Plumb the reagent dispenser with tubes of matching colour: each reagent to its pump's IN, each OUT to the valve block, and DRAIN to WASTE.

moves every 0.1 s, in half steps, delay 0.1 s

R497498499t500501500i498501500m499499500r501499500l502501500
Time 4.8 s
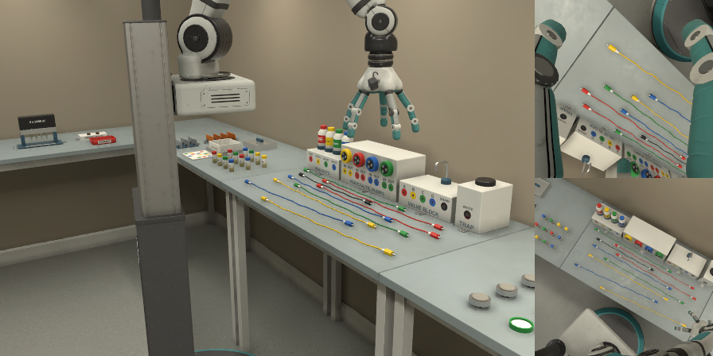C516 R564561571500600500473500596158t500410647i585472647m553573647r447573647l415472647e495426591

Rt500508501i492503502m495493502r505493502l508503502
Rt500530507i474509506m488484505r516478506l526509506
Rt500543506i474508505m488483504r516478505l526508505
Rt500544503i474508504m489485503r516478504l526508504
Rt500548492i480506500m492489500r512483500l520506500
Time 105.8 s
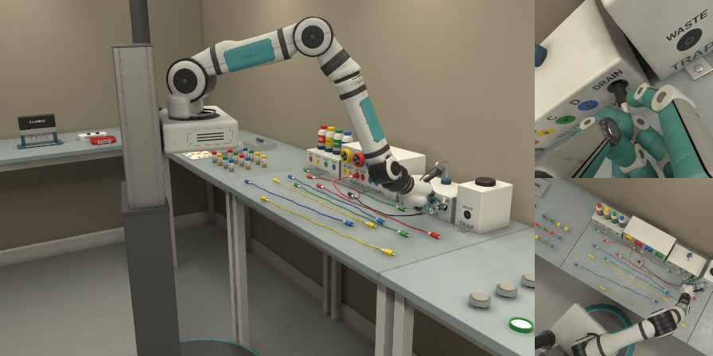C516 R619631625571557542450582473021t500531592i515495647m496490626r507487609l485495647e527505606

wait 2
R487486494500504504500
R474474488502510511500
R468470486503522521500
R470472488506534534500
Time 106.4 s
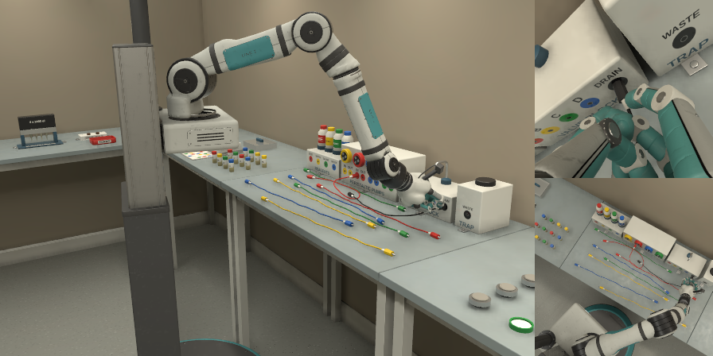C516 R615628623570560538444580476021t500531591i515495646m496490626r507488609l485495647e524498607

R472474491506542538500
R469474495506546538500
R468478501505550536500
R469480507504552535500
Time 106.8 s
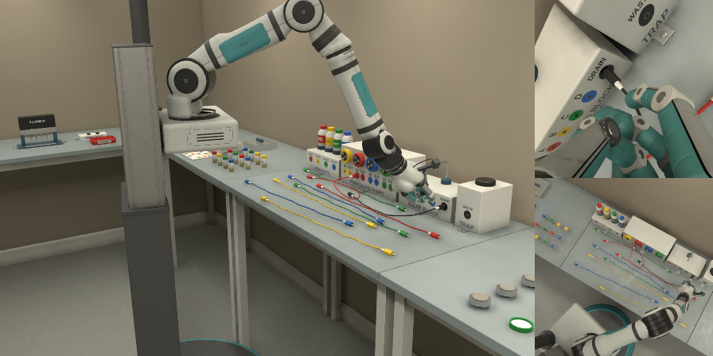C516 R608623621559578519420559506021t500531592i515495646m496490626r507487609l485495646e519486613

R468486512501550530500
R470488516498546524500
R472492519498542520500
R474494518497538514500
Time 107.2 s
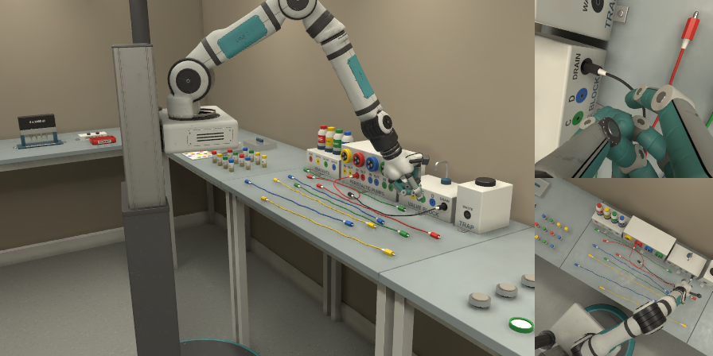C516 R602621623547588501417544535021t500530590i515495646m497490626r507488609l485495646e515481621

R475496517494536510500
R475496517494536510500
R471496522494546510500
R467496527495556508500
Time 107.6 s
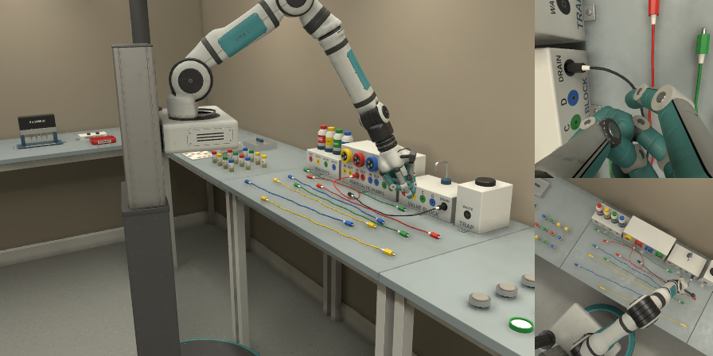C516 R597620626539591488425540553021t500531591i515495646m497490626r507488609l485495646e514480629

R465496530496562505500
R466496529499562503500
R470496527504562500500
R471496526508562498500m491492483
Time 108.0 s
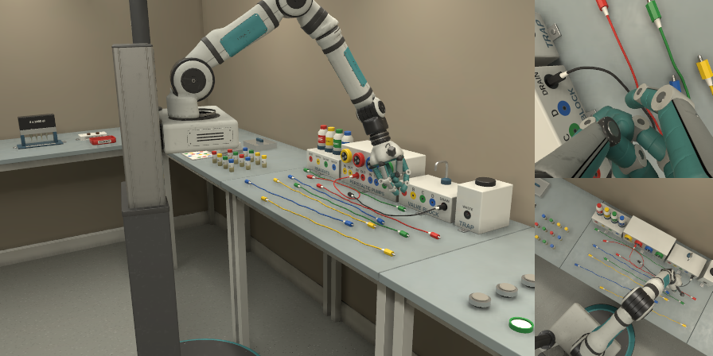C516 R589619633526592470459538583021t500531592i515495646m497490626r508487609l485495646e513481637

R473496525511560496500
R473496525514560496500
R477496523518560494500
R478496522520558495500
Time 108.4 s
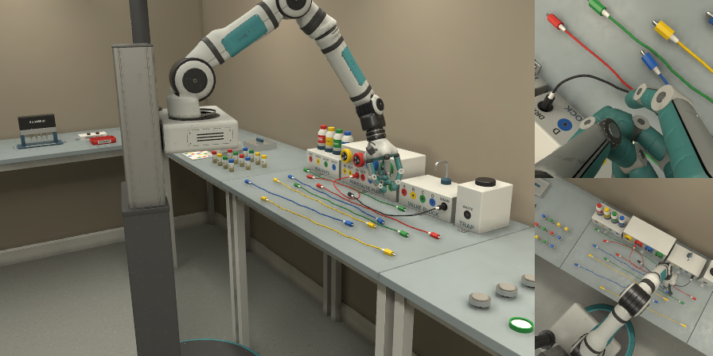C516 R584619639515594470501530595021t500531591i515495646m497490626r507488609l485495646e512481640

R479496519521558497500
R480496521521558497500
R480498521521558497500t500497509
R480500521522558498500m490493483
